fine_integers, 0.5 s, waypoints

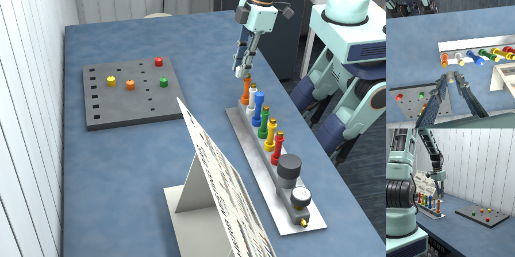R 455 262 169, 21 3 -98, -17 99 0, 23. Base. Camera 794 1314 834, -15 -77 -62, -98 20 -1
45522,26212,16932,-2454,29192,200,2346,0,0,0

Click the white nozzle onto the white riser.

42764,29935,16772,-1903,29269,200,0,-6,21,1
